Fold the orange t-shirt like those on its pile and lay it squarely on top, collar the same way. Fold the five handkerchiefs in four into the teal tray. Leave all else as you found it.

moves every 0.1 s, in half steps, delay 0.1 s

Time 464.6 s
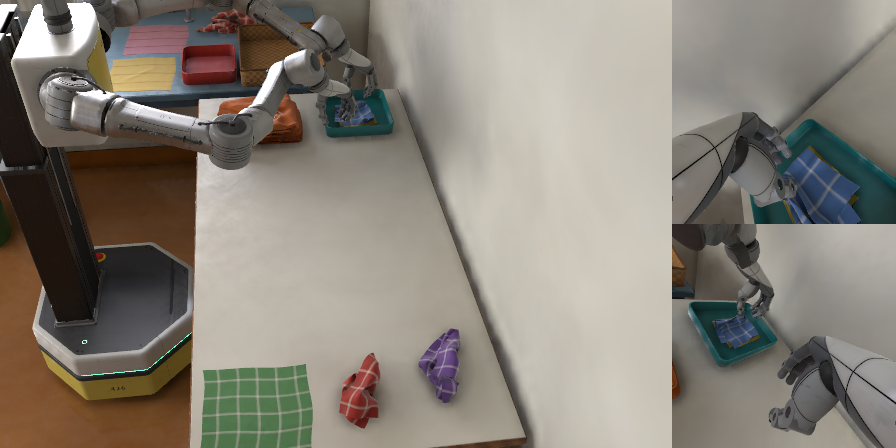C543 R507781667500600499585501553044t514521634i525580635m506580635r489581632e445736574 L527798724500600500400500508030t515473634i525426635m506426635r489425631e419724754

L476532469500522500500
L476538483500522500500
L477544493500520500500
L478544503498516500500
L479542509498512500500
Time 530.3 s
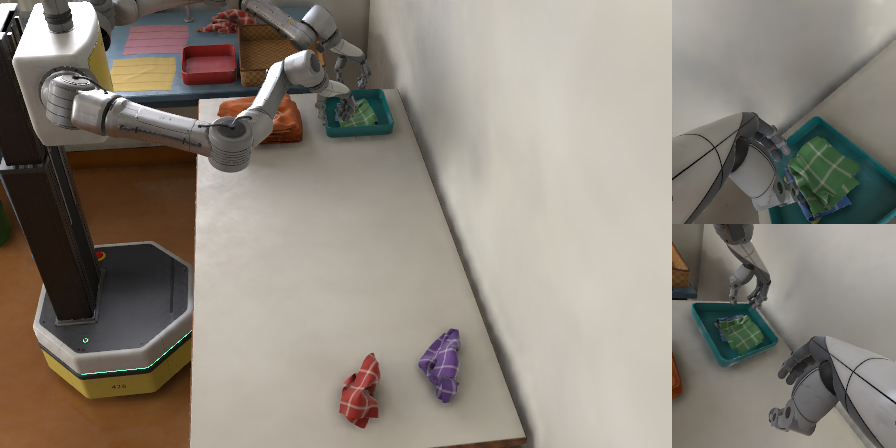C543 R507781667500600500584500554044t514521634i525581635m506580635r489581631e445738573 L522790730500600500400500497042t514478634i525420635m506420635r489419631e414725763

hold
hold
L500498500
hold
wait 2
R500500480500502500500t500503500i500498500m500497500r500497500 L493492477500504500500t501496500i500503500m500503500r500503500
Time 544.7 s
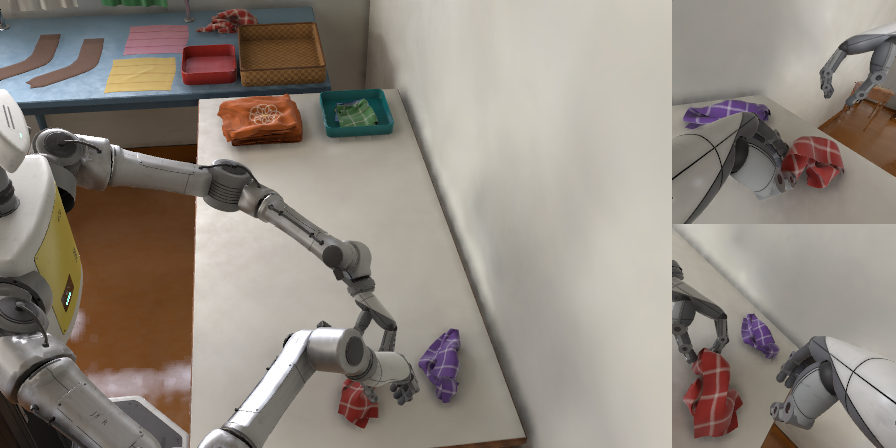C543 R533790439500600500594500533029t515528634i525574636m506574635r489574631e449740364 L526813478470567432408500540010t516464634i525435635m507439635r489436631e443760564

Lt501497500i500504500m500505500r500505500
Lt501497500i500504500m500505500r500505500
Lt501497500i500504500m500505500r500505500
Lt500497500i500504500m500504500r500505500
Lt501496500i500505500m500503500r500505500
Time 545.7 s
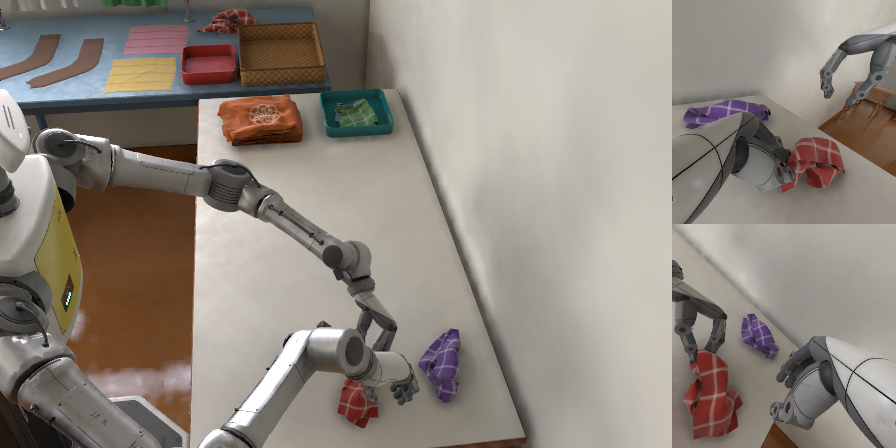C543 R533790439500600500594500533029t515528634i525574636m506574635r489574631e449740364 L526813478470567432408500540000t517458635i526446636m507447637r489449631e443760564

Lt502480492i496512495m499507496
Lt503473488i496515493m499509495
Lt503473489
Lt503473489
Lt503473489
Lt503473489
Lt503473489
Lt503473489
Lt503473489
Lt503473489
Lt503473489
Lt503473489
Lt503473489
Lt503473489
Lt503473489
Lt503473489
R496496502 L496488500506498497500t503473489
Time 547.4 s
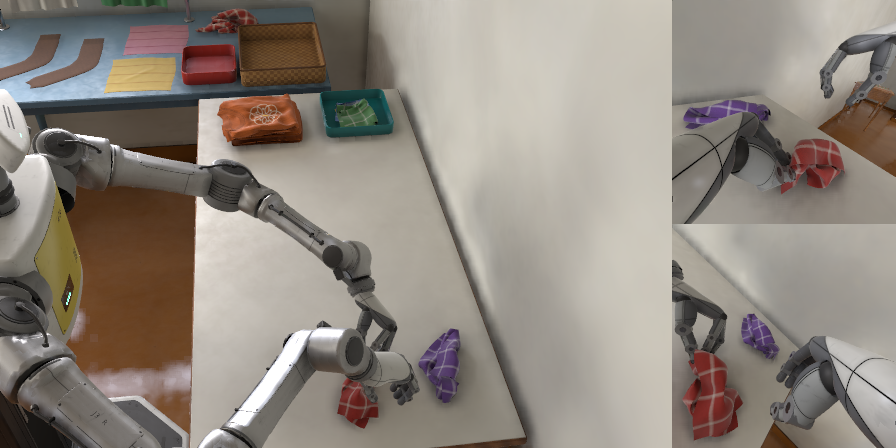C543 R533790439500600500594500534029t515528634i525574636m506574635r489574631e449740364 L526813478470567432408500540000t517458635i524448635m506449635r489449631e443760564

R492494503 L494478501509496495500t503473489
R489492505 L492466501513494494500t503473489
R487490506 L492456503517494494500t503473489
R487488506 L491452505519494492500t503473489
R487490506500502500500 L489454505521492491500t503473489e511434521
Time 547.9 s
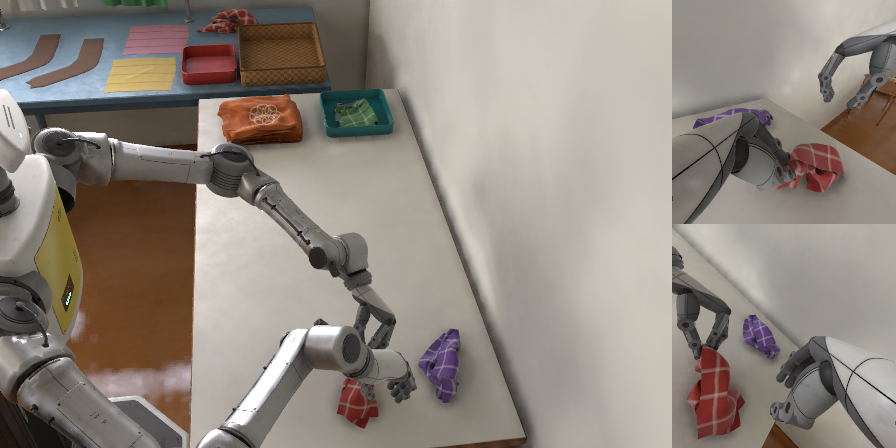C543 R531788440500600500594500533029t515528634i525574636m506574635r489574631e448740363 L526806478476576439407500536000t517458635i524448635m506449635r489449631e445748571

R485490506 L487456506519492494500t503473489e510438515
R484490504 L485456506519494494500t503473489e505454511
R487488506 L485456508519492494500t503473489
R487488506 L485456508519490494500t503473489
R487488506500502500500 L483458512518490496500t503473489
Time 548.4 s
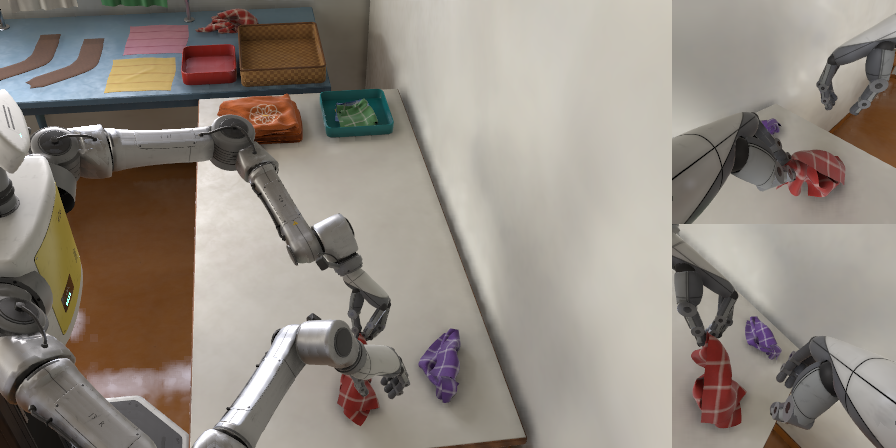C543 R528786441500600500595500533029t515528634i525574636m506574635r489574631e448739363 L524796480485587452404500530000t517458635i524448635m506450635r489449631e445737576

R487490506 L482456516518488496500t503473489
R487490506 L480456521518488498500t503473489
R485490506 L476458521520488498500t503473489
R485490506 L477458523520488498500t503473489
R484490504 L475462525520488498500t503473489e502454504
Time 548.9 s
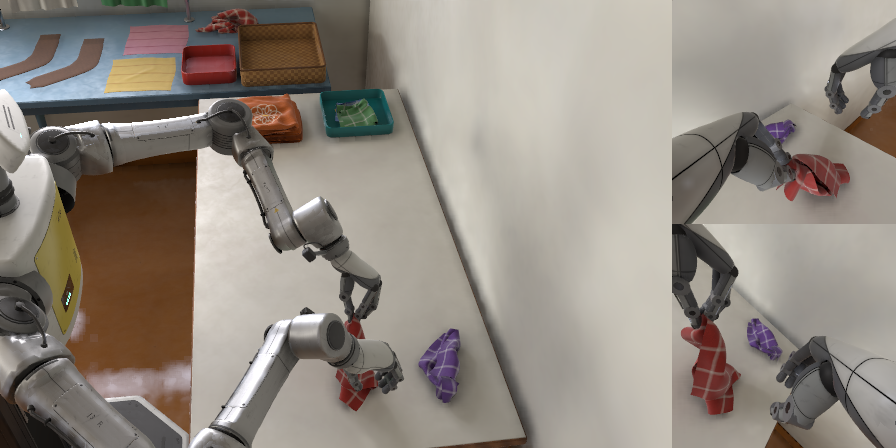C543 R525784442500600500595500532029t515528634i525574636m506574635r489574631e447738362 L520785486494594467402500518000t517458635i524448635m506450635r489449631e445728579

R487488506500502500500 L475462527520490498500t503473489
R487488506 L475462527520490498500t503473489
R487490506 L477464529518490498500t503473489
R485490506 L478468531516490500500t503473489
R485490506 L476468531514490502500t503473489
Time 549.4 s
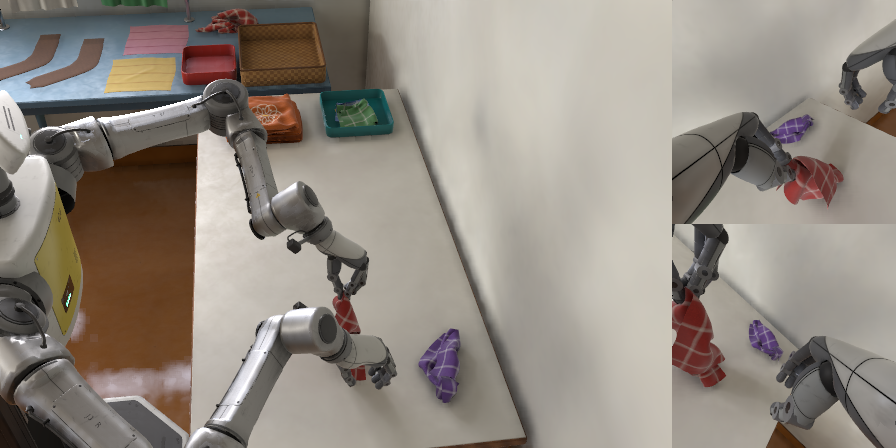C543 R521781443500600500595500531029t515528634i525574636m506574635r489574631e447738361 L514775493500599483400501507000t517458635i524448635m506450635r489449631e443717582

R487490506 L476468533514492502500t503473489
R487488506 L476470535514492500500t503473489
R487488506500502500500 L476472537514492500500t503473489
R488490503 L480476533512492503500t503473489
R490492503 L483482526508494503500t503473489
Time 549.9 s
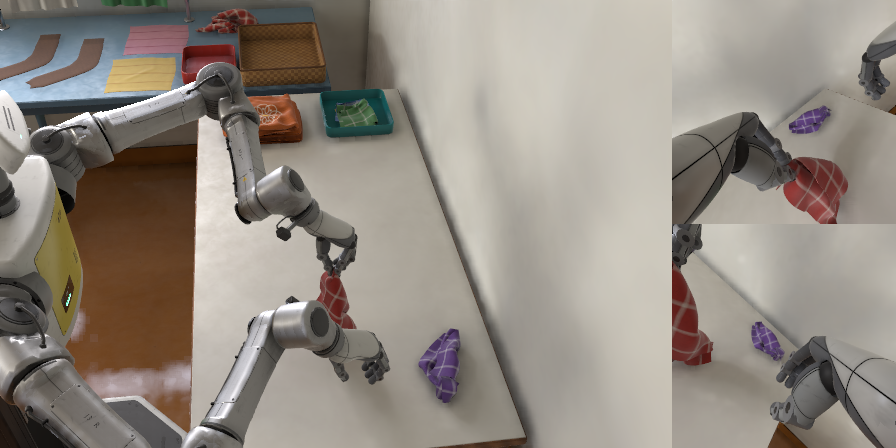C543 R518779445500600500595500530029t515528634i525574636m506574635r489574631e447737361 L508767503501600496400501498000t517458635i524448635m506450635r489449631e441708585

Re502490502 L488488516t503473489
Lt503473489
R496498502 L498500502502500500500t503473489
Lt503473489
L498498500t503473489
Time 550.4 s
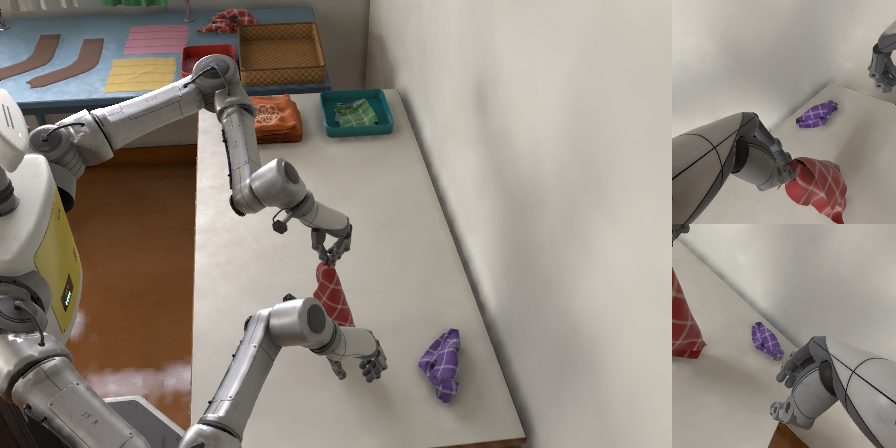C543 R517778445500600500595500530029t515528634i525574636m506574635r489574631e447735360 L506764507500600500400500495000t517458635i524448635m506450635r489449631e440705586

Lt503473489
Lt503473489
Lt503473489
Lt503473489
Lt503473489
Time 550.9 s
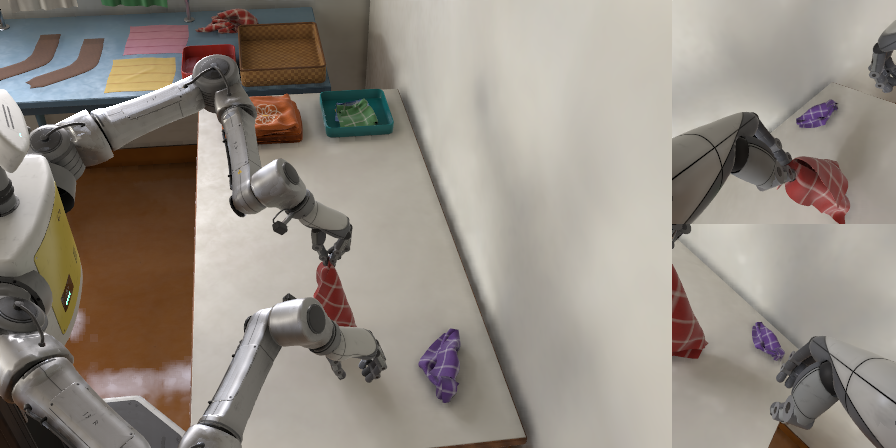C543 R517778445500600500595500530029t515528634i525574636m506574635r489574631e447735360 L506764507501600501400501495000t517458635i524448635m506450635r489449631e440705586

Lt503473489
Lt503473489
Lt503473489
Lt503473489
Lt503473489
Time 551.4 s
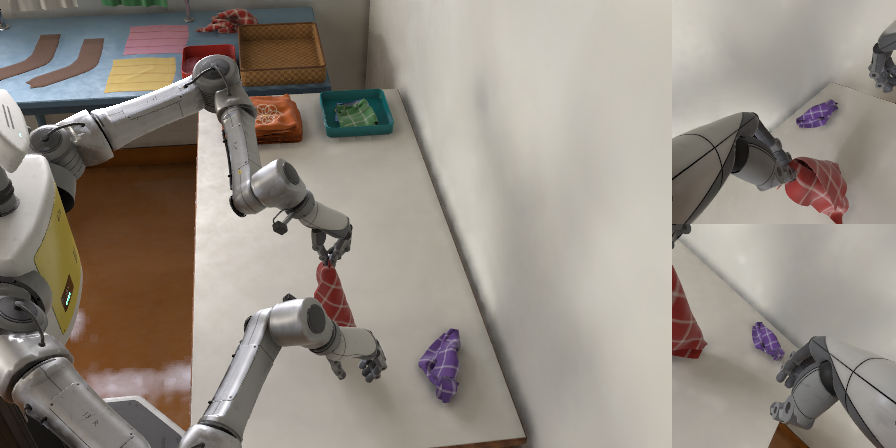C543 R517778445500600500595500530029t515528634i525574636m506574635r489574631e447735360 L506764507500600501400501496000t517458635i524448635m506450635r489449631e440705586

Lt503473489
Lt503473489
Lt503473489
Lt503473489
Lt503473489
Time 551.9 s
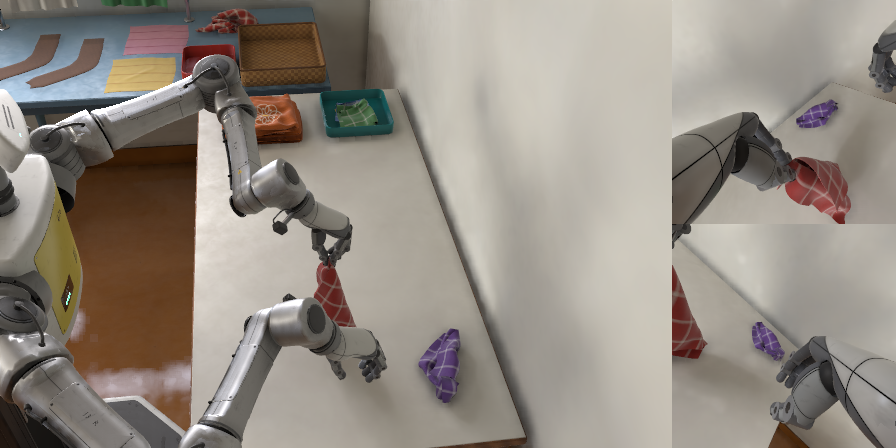C543 R517778445500600500595500530029t515528634i525574636m506574635r489574631e447735360 L506764507500600501400501496000t517458635i524448635m506450635r489449631e440705586

Lt503473489
Lt503473489
Lt503473489
Lt503473489
Lt503473489
L498496500500498500500t503473489
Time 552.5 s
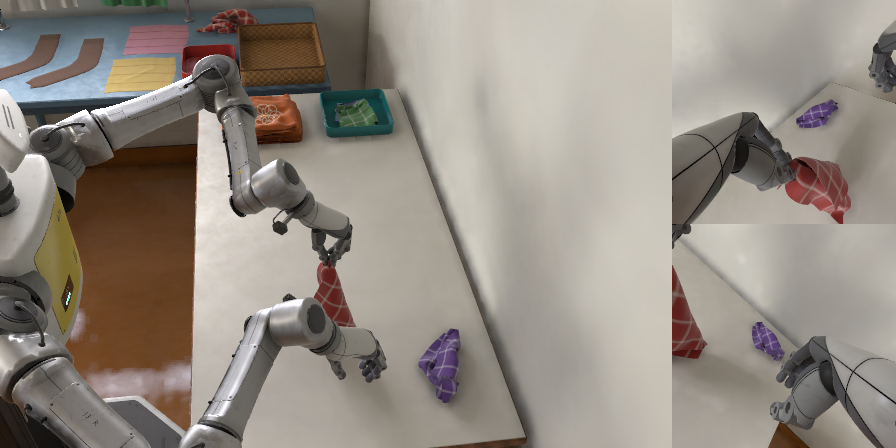C543 R517778445500600500595500530029t515528634i525574636m506574635r489574631e447735360 L506764507500600501400501496000t517458635i524448635m506450635r489449631e440705586

R497496504504504500500 L500492500500496500500t503473489
R493492507508508499500 L502488502502492502500t503473489
R489490509512510499500 L504482501502488502500t503473489
R489490509514514500500 L504478501502484502500t503473489
R487490512516514500500 L506476501504484500500t503473489
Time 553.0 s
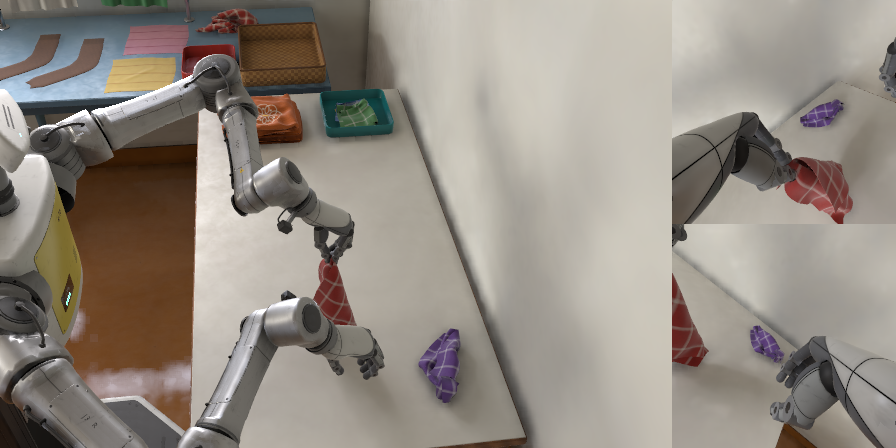C543 R516777447501600507597497524029t515528634i525574636m506574635r489574631e446736360 L507762507499600501401499488000t517458635i524448635m506450635r489449631e441704584

R488490514516514498500 L506476501504484500500t503473489e509480475
R489490511516514498500 L506476501502484502500t503473489
R487490512516514500500 L506476503502484502500t503473489
R488490514516514500500 L506476503504484501500t503473489
R488490514516514500500 L506476501504484501500t503473489
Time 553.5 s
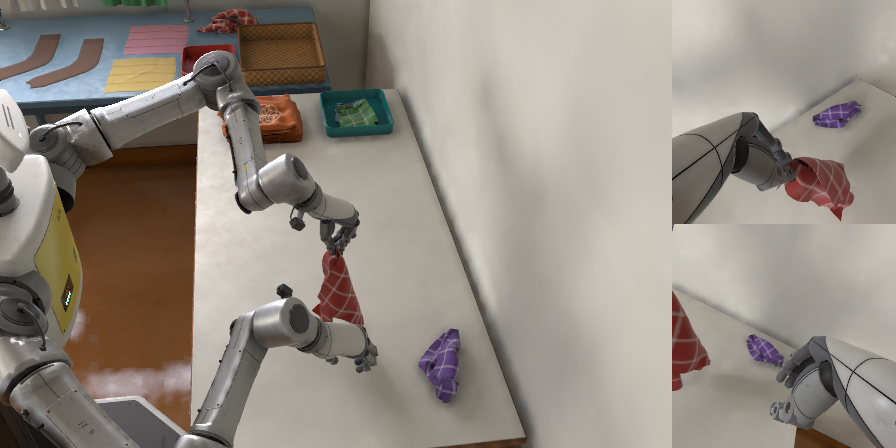C543 R513775450503597522599494510029t515528634i525574636m506574635r489574631e444740358 L510756507498600504404499473000t517458635i524448635m506450634r489449631e442699578

R488492514516514500500 L506478501502484502500t503473489
R487492512516514498500 L506476501502484500500t503473489
R487490512514514498500 L506476501504484500500t503473489
R486490514514514500500 L506476503504484501500t503473489
R488492514516514500500 L506478503502484502500t503473489
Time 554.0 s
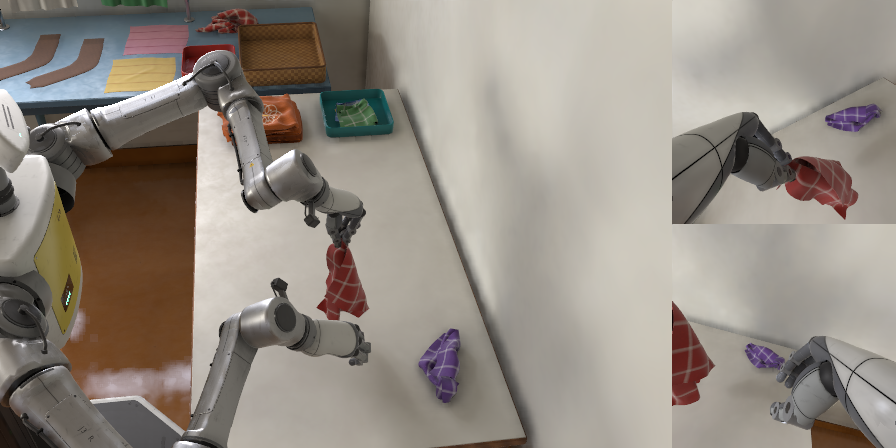C543 R511772454508593536600493495029t515528634i525574636m506574635r489574631e442745358 L512750507496600506409499459000t517458635i524448635m506451634r489449631e444695572

R488490514516514498500 L506478503502484500500t503473489
R488492514516514498500 L506476503504484500500t503473489
R486490514516514500500 L504474501504484501500t503473489
R486490514516514500500 L504476501504484501500t503473489
R488492514516514500500 L506478503502484502500t503473489
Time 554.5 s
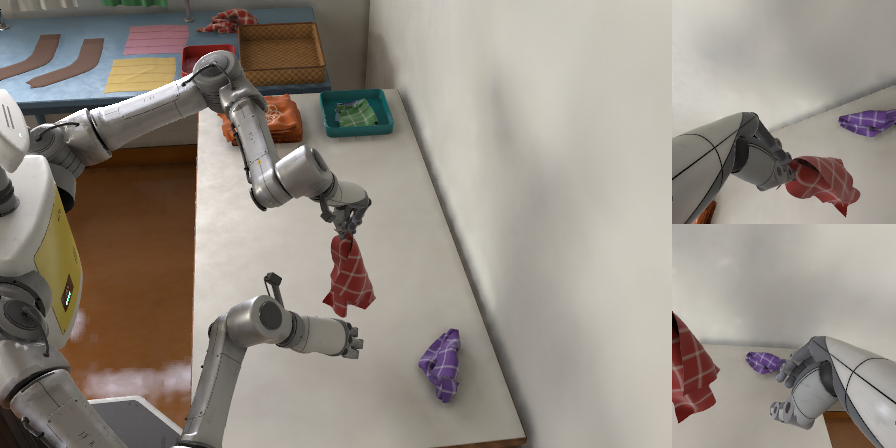C543 R508770458514586549598495481029t515528634i525574636m506574635r489574631e441751359 L514744508493599508417499445000t517458635i524448635m506451634r489449631e446691566

R488492516516514498500 L506478503502484502500t503473489e504486469
R486492516516514498500 L506476503504484500500t503473489e504484467
R486492514516514500500 L506476501504484500500t503473489e504484463
R488492514514514500500 L506476501502484500500t503473489e502482466
R489492511512512499500 L504482501502486500500t503473489e500484470
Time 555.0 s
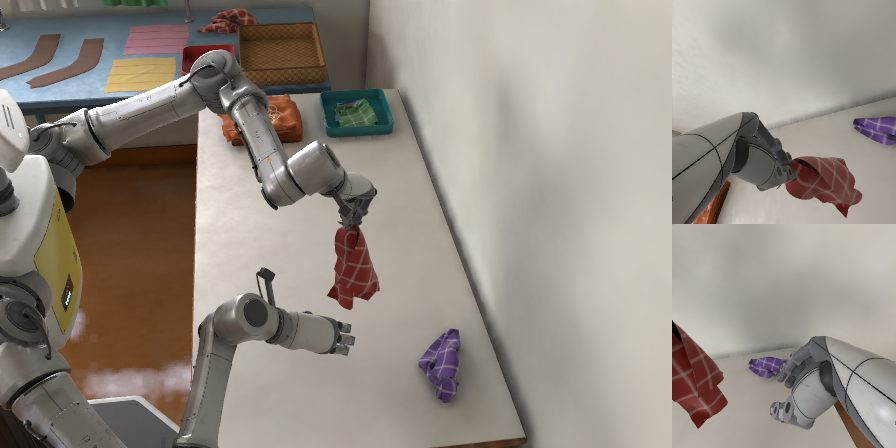C543 R505768462522578559594499467029t515528634i525574636m506574635r489574631e440758362 L517738508491599509426499433000t517458635i524448635m506451634r489449631e446687558

R491492509508508499500 L500486502502490500500t503473489e499486476
R495496507504504500500 L498492502t503473489e500494486
Lt503473489
Lt503473489
Lt503473489
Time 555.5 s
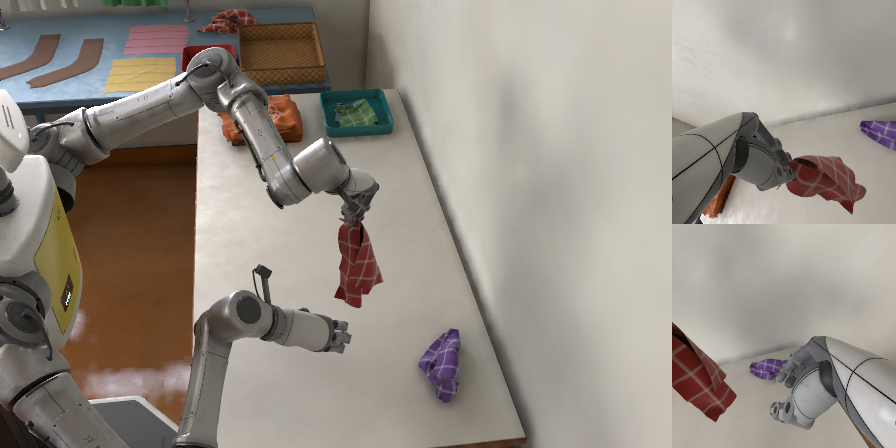C543 R504767463526575562592500462029t515528634i525574636m506574635r489574631e440762364 L517736508490599510430500428000t517458635i524448635m506451634r489449631e446683554

Lt503473489
Lt503473489
Lt503473489
Lt503473489
Lt503473489
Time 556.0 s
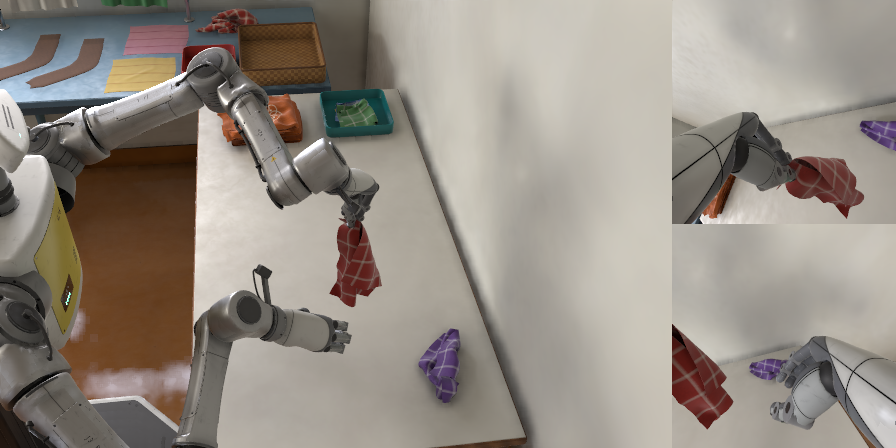C543 R504767463525575561592500462029t515528634i525574636m506574635r489574631e440762364 L517736508490599510430500429000t517458635i524448635m506451634r489449631e446683554

Lt503473489
Lt503473489
Lt503473489
Lt503473489
Lt503473489
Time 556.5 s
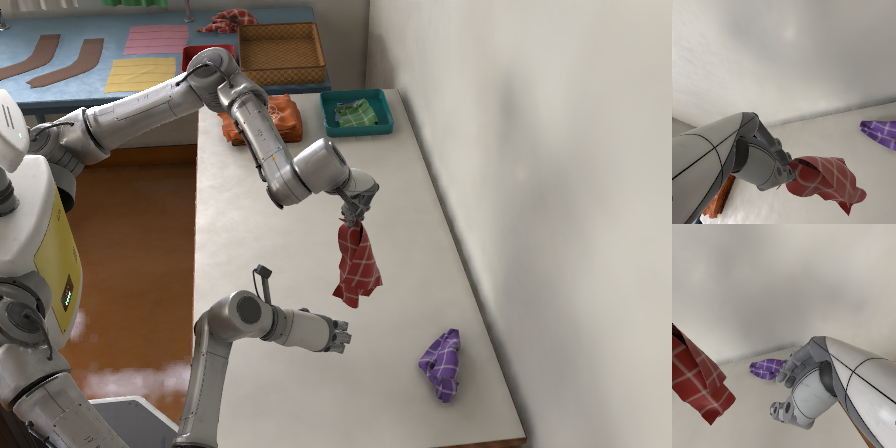C543 R504767463525575561592500462029t515528634i525574636m506574635r489574631e440762364 L517736508490599510430500429000t517458635i524448635m506451634r489449631e446683554

Lt503473489
Lt503473489
Lt503473489
Lt503473489
Lt503473489
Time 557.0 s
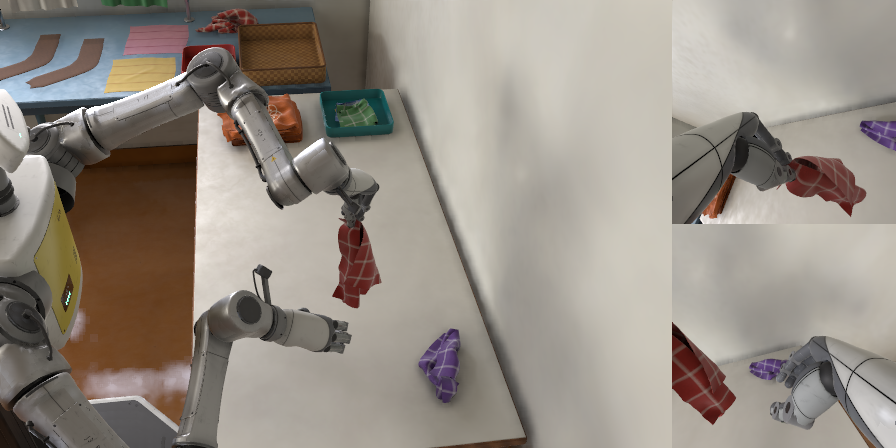C543 R504767463525575561592500462029t515528634i525574636m506574635r489574631e440762364 L517736508490599510430500429000t517458635i524448635m506451634r489449631e446683554

Lt503473489
Lt503473489
Lt503473489
Lt503473489
Lt503473489
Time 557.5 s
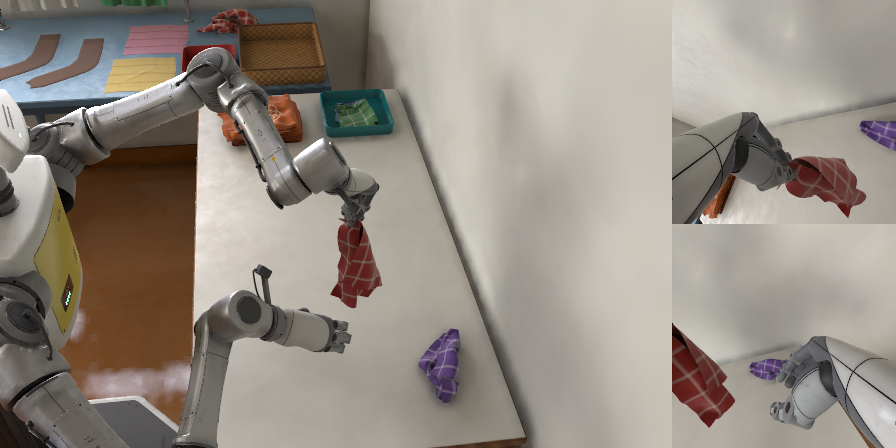C543 R504767463525575561592500462029t515528634i525574636m506574635r489574631e440762364 L517736508490599510430500429000t517458635i524448635m506451634r489449631e446683554

Lt503473489
Lt503473489
Lt503473489
Lt503473489
Lt503473489
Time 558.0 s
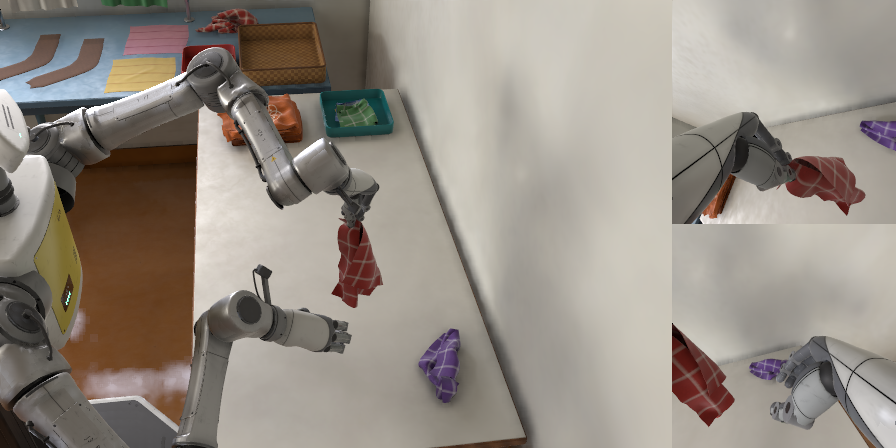C543 R504767463525575561592500462029t515528634i525574636m506574635r489574631e440762364 L517736508490599510430500429000t517458635i524448635m506451634r489449631e446683554

Lt503473489
Lt503473489
Lt503473489
Lt503473489
Lt503473489
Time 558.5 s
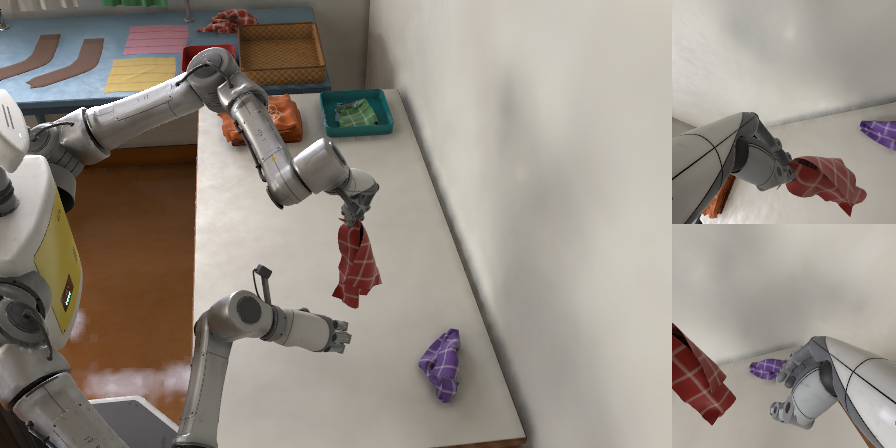C543 R504767463525575561592500462029t515528634i525574636m506574635r489574631e440762364 L517736508490599510430500429000t517458635i524448635m506451634r489449631e446683554

Lt503473489
R496498502t500502500i500497500m500499500r500498500 Lt503473489
R497496508502504498500i500499500m500500501r500497500 Lt503473489
R496494517506510497500t501508498i500496499m500498500 Lt503473489
R495494525507514495500t500501500i500499500m500499500r500499500 Lt503473489
R496494531509516493500t500502500i500498500r500499500e517524540 Lt503473489
